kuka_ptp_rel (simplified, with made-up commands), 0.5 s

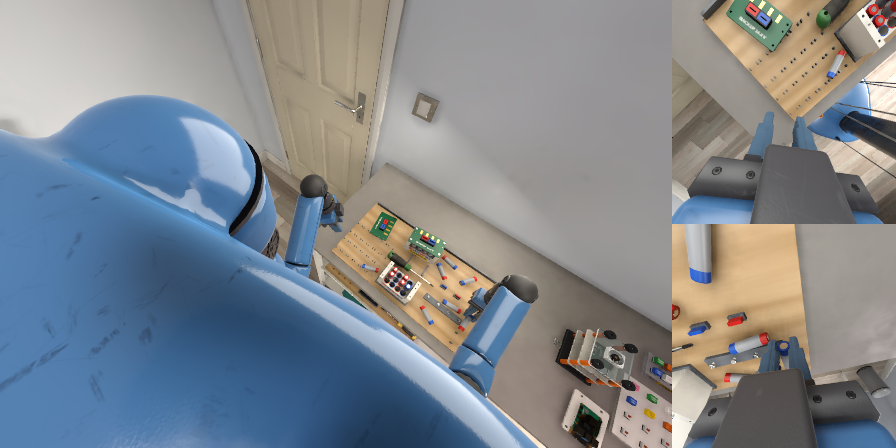R joints 2 10 86 -3 -107 0, 455 -242 54, -19 -4 -98, -4 -100 5, 17. L joints 28 -8 124 20 -111 -72, 379 294 156, 20 -25 -95, -79 -61 0, 30. Torso joints 766. Base. Camera 81 42 874, 36 32 -88, 66 -75 0

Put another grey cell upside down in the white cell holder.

R: PTP_REL {A1 -19.21, A2 -18.85, A3 28.42, A4 -14.64, A5 20.02, A6 17.95}
R: GRIP(0.0)
L: PTP_REL {A1 -0.21, A2 0.08, A3 -0.10, A4 -0.08, A5 0.04, A6 0.17}
